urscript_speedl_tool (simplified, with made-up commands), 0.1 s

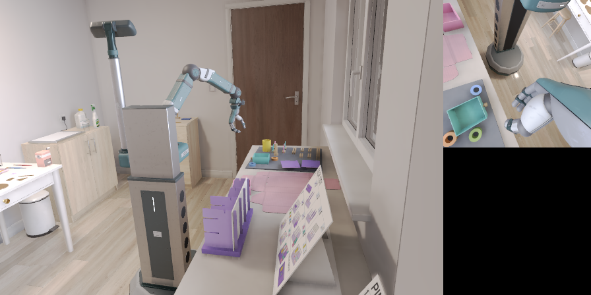R 105 443 1960, 57 82 8, -80 58 -15, 28, tips 15 25 124, 21 68 125, 4 68 125. Base. Camera 669, -1 28 96, 100 5 0

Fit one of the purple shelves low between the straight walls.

speedl(in_tool([0.004, -0.001, 0.007, 0.00, 0.00, 0.00]), a=5)
rq_move(181)
set_thumb([0.000, 0.000, 0.000])
set_index([0.000, 0.000, 0.000])
set_middle([0.000, 0.000, 0.000])
set_base([0.283, -0.003, -0.25])
